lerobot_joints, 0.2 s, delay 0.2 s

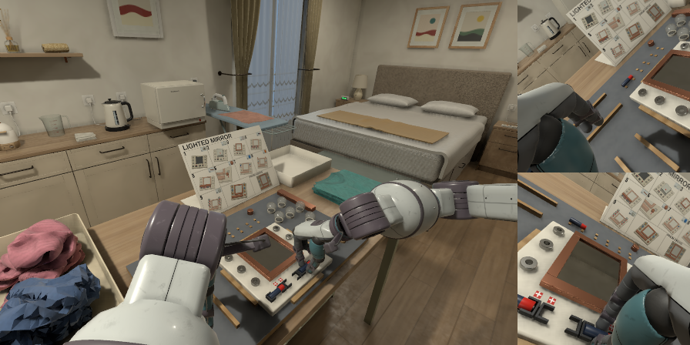R joints 76 36 -70 125 25 -98 80, 613 -32 57, 2 1 -100, 99 -12 2, 1, tips 21 42 153, 25 70 156, 9 55 79. L joints 61 61 -32 123 58 -76 27, 648 278 172, 1 0 -100, -94 34 -1, 119, tips 21 12 152, 30 -128 154, 6 -128 154. Torso joints 477. Base. Camera 315 440 599, 65 -62 -44, -68 -73 2
{"right_j1.pos": 75.9, "right_j2.pos": 36.0, "right_j3.pos": -70.4, "right_j4.pos": 125.2, "right_j5.pos": 24.6, "right_j6.pos": -98.4, "right_j7.pos": 80.4, "right_grip.pos": 1, "right_thumb_x.pos": 21.5, "right_thumb_y.pos": 41.6, "right_thumb_z.pos": 153.4, "right_index_x.pos": 24.8, "right_index_y.pos": 69.9, "right_index_z.pos": 155.7, "right_middle_x.pos": 8.8, "right_middle_y.pos": 55.4, "right_middle_z.pos": 79.0, "left_j1.pos": 60.7, "left_j2.pos": 61.0, "left_j3.pos": -31.7, "left_j4.pos": 123.3, "left_j5.pos": 58.3, "left_j6.pos": -76.3, "left_j7.pos": 26.8, "left_grip.pos": 100, "left_thumb_x.pos": 21.4, "left_thumb_y.pos": 12.1, "left_thumb_z.pos": 152.3, "left_index_x.pos": 29.7, "left_index_y.pos": -127.7, "left_index_z.pos": 154.2, "left_middle_x.pos": 5.9, "left_middle_y.pos": -128.4, "left_middle_z.pos": 154.5, "t1.pos": 476.5, "forward.pos": 0.0, "left.pos": 0.0, "turn_left.pos": 0.0}

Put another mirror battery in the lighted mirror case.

{"right_j1.pos": 75.9, "right_j2.pos": 35.9, "right_j3.pos": -70.3, "right_j4.pos": 125.3, "right_j5.pos": 24.7, "right_j6.pos": -98.5, "right_j7.pos": 80.4, "right_grip.pos": 2, "right_thumb_x.pos": 21.4, "right_thumb_y.pos": 40.4, "right_thumb_z.pos": 153.4, "right_index_x.pos": 24.6, "right_index_y.pos": 70.9, "right_index_z.pos": 155.7, "right_middle_x.pos": 8.8, "right_middle_y.pos": 55.5, "right_middle_z.pos": 79.0, "left_j1.pos": 60.7, "left_j2.pos": 61.0, "left_j3.pos": -31.7, "left_j4.pos": 123.3, "left_j5.pos": 58.3, "left_j6.pos": -76.4, "left_j7.pos": 26.8, "left_grip.pos": 100, "left_thumb_x.pos": 22.0, "left_thumb_y.pos": 11.6, "left_thumb_z.pos": 152.3, "left_index_x.pos": 29.7, "left_index_y.pos": -127.7, "left_index_z.pos": 154.0, "left_middle_x.pos": 6.0, "left_middle_y.pos": -128.4, "left_middle_z.pos": 154.4, "t1.pos": 476.5, "forward.pos": 0.0, "left.pos": -0.1, "turn_left.pos": 0.0}
